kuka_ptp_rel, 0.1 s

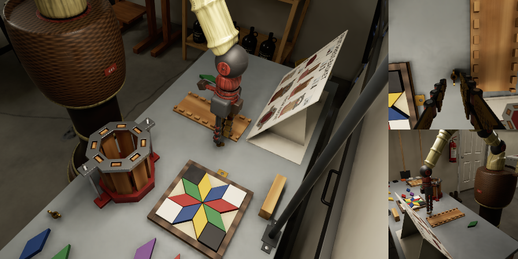R joints 2 53 10 83 0 33 -1, 699 -24 60, 1 0 -100, 1 100 0, 30. Torso joints 356. Base. Camera 908 -548 719, -33 57 -75, 84 53 3

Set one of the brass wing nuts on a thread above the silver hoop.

PTP_REL {A1 0.01, A2 0.70, A3 0.17, A4 -0.47, A5 0.00, A6 -0.40, A7 -0.01}
